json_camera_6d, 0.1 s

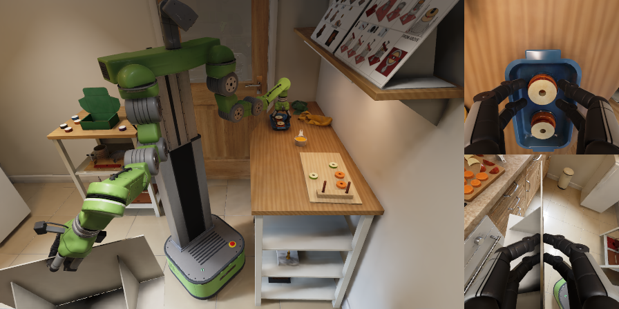R -429 264 619, -65 66 38, -29 -67 68, 0, tips 19 -6 145, 18 8 145, -18 8 145, -18 -6 146. L 331 -223 1681, 5 83 55, -100 0 10, 50, tips 19 32 146, 18 -33 146, -18 -32 146, -18 32 146. Base. Camera 1662, -5 -83 -55
{"right": {"position": [-0.429, 0.264, 0.619], "rotation": [-0.703, -0.334, -0.628, -0.289, -0.672, 0.682], "gripper": 0.000, "thumb": [0.019, -0.006, 0.145], "index": [0.018, 0.008, 0.145], "middle": [-0.018, 0.008, 0.145], "ring": [-0.018, -0.006, 0.146]}, "left": {"position": [0.331, -0.223, 1.681], "rotation": [-0.081, 0.556, -0.828, -0.995, -0.002, 0.095], "gripper": 0.050, "thumb": [0.019, 0.032, 0.146], "index": [0.018, -0.033, 0.146], "middle": [-0.018, -0.032, 0.146], "ring": [-0.018, 0.032, 0.146]}, "base": [0.000, 0.000, 0.000]}

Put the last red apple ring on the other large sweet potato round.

{"right": {"position": [-0.429, 0.263, 0.618], "rotation": [-0.703, -0.334, -0.628, -0.289, -0.672, 0.681], "gripper": 0.000, "thumb": [0.019, 0.008, 0.138], "index": [0.017, -0.016, 0.132], "middle": [-0.019, -0.015, 0.132], "ring": [-0.019, 0.012, 0.137]}, "left": {"position": [0.343, -0.217, 1.643], "rotation": [-0.082, 0.554, -0.829, -0.995, -0.004, 0.095], "gripper": 0.050, "thumb": [0.018, 0.032, 0.147], "index": [0.018, -0.033, 0.147], "middle": [-0.018, -0.032, 0.147], "ring": [-0.018, 0.032, 0.147]}, "base": [0.000, 0.000, 0.000]}
